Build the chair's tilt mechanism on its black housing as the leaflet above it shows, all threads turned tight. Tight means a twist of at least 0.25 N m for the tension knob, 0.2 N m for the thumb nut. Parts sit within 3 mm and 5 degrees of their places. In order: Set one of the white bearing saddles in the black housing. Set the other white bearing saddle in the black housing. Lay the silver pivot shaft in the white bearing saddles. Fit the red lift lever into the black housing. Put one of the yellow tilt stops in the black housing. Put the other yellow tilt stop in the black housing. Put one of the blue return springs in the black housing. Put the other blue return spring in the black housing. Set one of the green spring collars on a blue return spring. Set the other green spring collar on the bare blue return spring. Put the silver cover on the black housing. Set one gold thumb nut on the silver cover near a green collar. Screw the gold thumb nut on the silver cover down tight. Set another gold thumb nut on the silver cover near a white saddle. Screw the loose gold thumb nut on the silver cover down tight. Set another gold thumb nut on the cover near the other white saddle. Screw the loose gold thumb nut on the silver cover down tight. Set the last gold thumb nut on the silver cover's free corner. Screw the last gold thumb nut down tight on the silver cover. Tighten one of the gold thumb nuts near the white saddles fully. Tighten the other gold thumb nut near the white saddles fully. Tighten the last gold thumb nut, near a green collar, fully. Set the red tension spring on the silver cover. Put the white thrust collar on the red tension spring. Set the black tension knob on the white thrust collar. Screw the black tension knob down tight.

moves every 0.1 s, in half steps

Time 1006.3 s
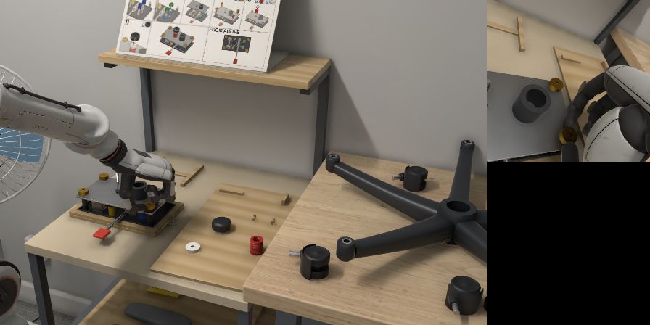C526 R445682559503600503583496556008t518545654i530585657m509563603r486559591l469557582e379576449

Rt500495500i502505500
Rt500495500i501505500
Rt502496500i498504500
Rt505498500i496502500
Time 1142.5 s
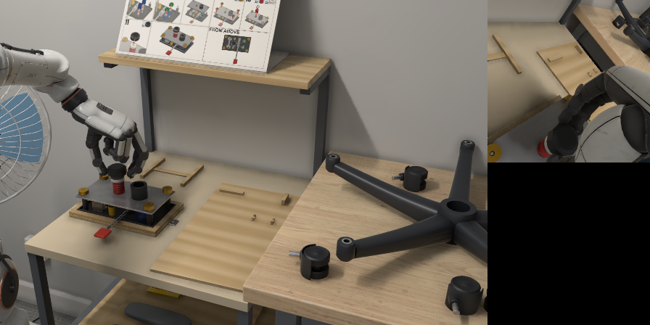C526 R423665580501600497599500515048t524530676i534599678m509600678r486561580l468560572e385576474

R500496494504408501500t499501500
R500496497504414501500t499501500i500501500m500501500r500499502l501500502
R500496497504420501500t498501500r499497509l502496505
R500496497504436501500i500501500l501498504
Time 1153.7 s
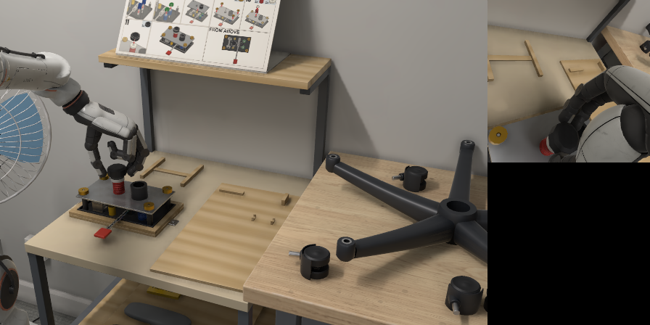C526 R422665581499600498592501540048t521532677i534601678m509601678r486557591l469556581e385575466

R501498496504418501500r499500503l501500502
R501496496504430501500r499500503l500500503
R501496498504442501500r500500502
R501496498504452501500l500499501
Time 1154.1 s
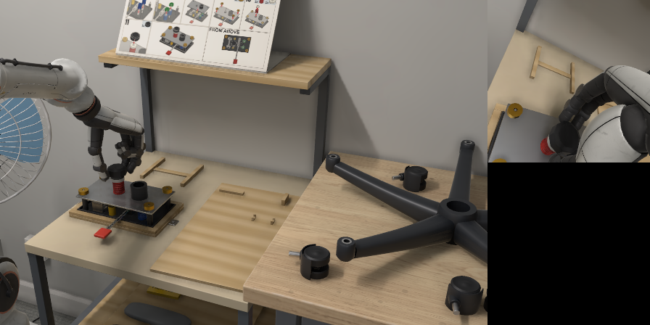C526 R422665580500600498561501579048t521532677i533602678m509601678r486557594l469556584e383575454

R501498498503454500500l501499501
R501496498503454500500
R503496497503456503500
R504496498503458503500
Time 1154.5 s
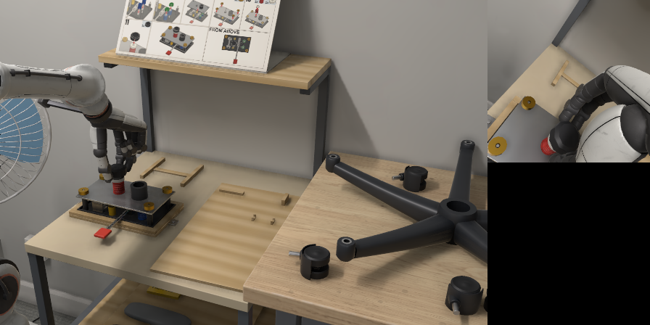C526 R422665580500600499531501595048t521532677i533602678m509601678r486557594l470555585e382575453

R503498500502458501500
R501498498502456501500
R501498498502454501500
R502498501502452501500
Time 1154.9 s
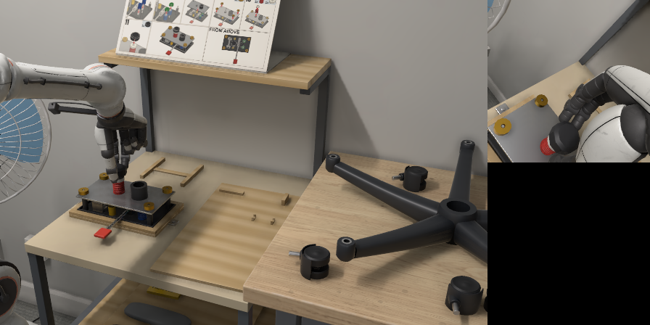C526 R422665580501600499497501600048t521532677i533602678m509601678r486557594l470555585e383575456

R502496501500452503500
R501498498500450503500t500505500i500494500m500496500
R501498498500440503500m500495500
R501500498500434503500t500505500m500495500
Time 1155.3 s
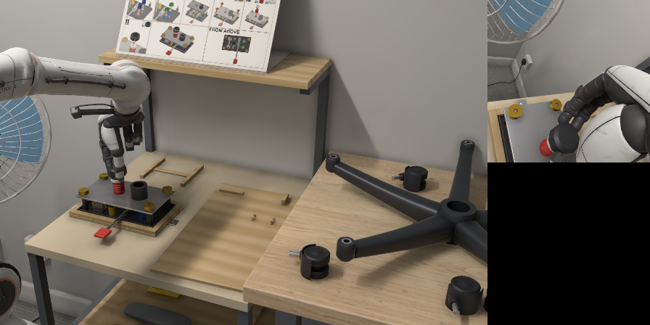C526 R422664580501600500456501590041t521535677i533598679m509598678r486557594l470555585e387575465

R501500498500450503500t500506499i500496499m500498499r500500499l500500499
R501500498500476503500t501514497i499493498m500495498r500500496l500500496
Rt501517495i499491497m500493497l501501496
Rt501514496i499492498m500494498r500500496l501501496
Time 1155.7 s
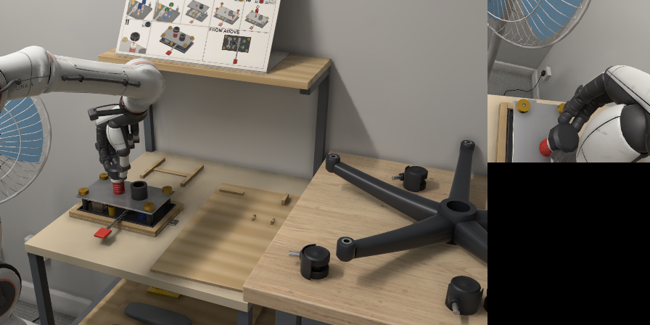C526 R423665580500600500441500581038t522538676i533597678m509596677r486557590l470556581e392576471

R500498497t501514497i499490498m500493498r500500496l501501496
R500498497500520500500t501515497r500500496
R500498497498550499500t501516497r500501496l500501497
R498498496498564499500r500501496l500501497
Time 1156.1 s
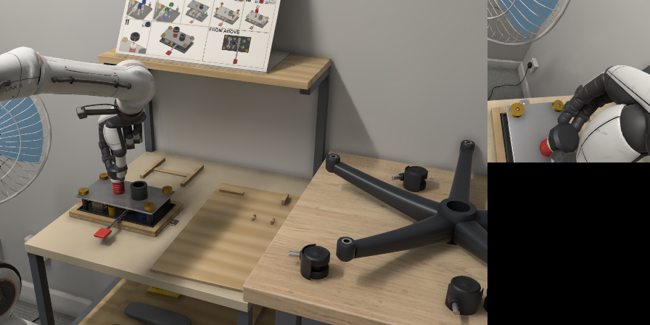C526 R422664580500600499462501592038t521537676i534596678m509596677r486557585l470557577e389575467

R498500496500564500500t502514497i499491498r499501496l500501497
R500500497501558498500t502511498i499493499m499495499r499501496l500501497
R500500497501554498500t502510498
R500500497498548499500t502509498i499494499m500496499r500502498l500501498
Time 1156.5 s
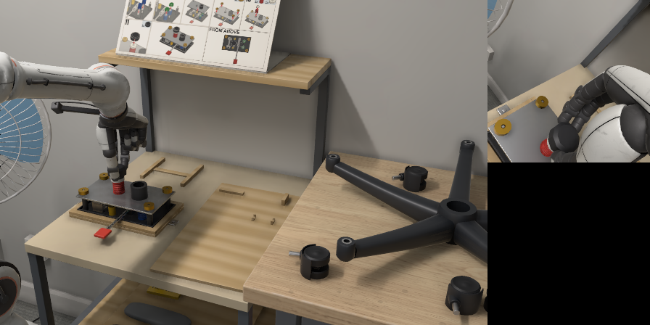C526 R422664580499600500503500600038t521537676i534597679m508597678r486558581l469558573e383575457

R500502497498546499500t502507498m500497499l500501499
R500502497500544497500t502506499i499495499r500502499
R500502497500544497500
R500502497498544499500t501508498i499494498
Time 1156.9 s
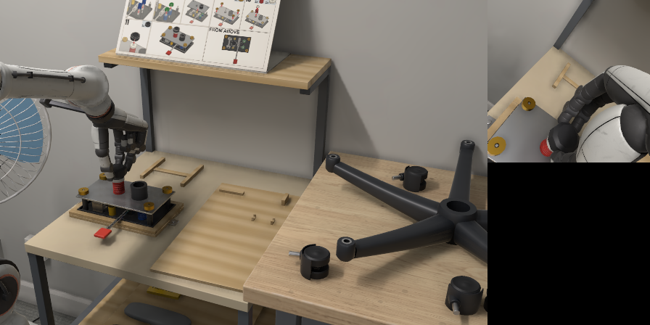C526 R422664580499600500536500593039t521537676i534597678m509596677r486560580l469559572e382575453

R500502497498546499500t501509498
R500502497498548499500t501510498i499493498m500496499r499501499
R500500497498548499500t502512498i499492499m500495499
R501500498498552499500t502514497i499490498m500494498
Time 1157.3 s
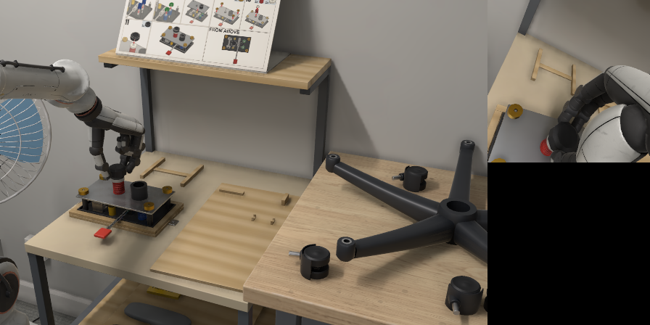C526 R422664580499600500566501575038t522538676i534597678m509596678r485561579l469559572e382575453

R501500498498560499500
R500500500498568499500t501512497i499492498
R500500500498572499500t501511498m500496499
R500500500498574499500t501510498
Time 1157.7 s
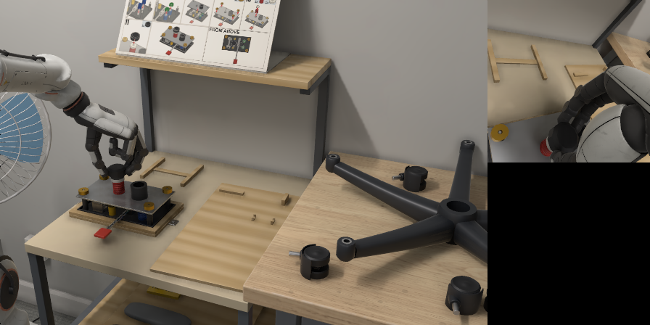C526 R422664580499600502595500532038t522537676i534596678m509596677r485561579l469559572e384575462

R500500500497574500500i499493499
R500500500497572500500t501507498i499496499m500498499
R500500500497572500500t500502500i500499500m500499500
R500500500497564500500t500499500i500501500m500501500
